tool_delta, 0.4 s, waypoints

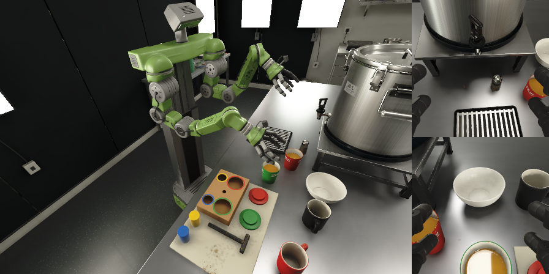R 269 562 604, 76 49 -42, -49 1 -87, 97, tips 18 -57 147, 18 57 146, -18 56 147, -18 -56 147. L 406 410 916, 64 61 -46, -58 0 -81, 110, tips 18 63 147, 18 -63 147, -18 -63 147, -18 63 147. Base. Camera 751, -5 60 79, 100 8 0

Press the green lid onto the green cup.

R501497501500500499501t500500500i500500500m500500500r500500500 L500496502500500499501t500500500i500500500m500500500r500500500 B483440487
